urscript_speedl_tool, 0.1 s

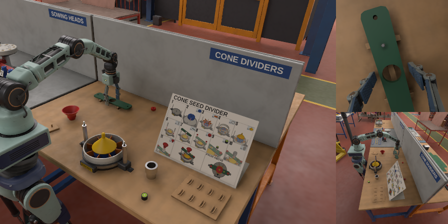R -309 838 1513, 0 100 0, 55 0 84, 84. Base. Camera 1714, 3 52 86, 100 -5 0

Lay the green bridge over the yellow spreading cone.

speedl(in_tool([0.000, 0.000, 0.000, 0.00, 0.00, 0.00]), a=5)
rq_move(168)
set_base([0.000, 0.000, 0.00])
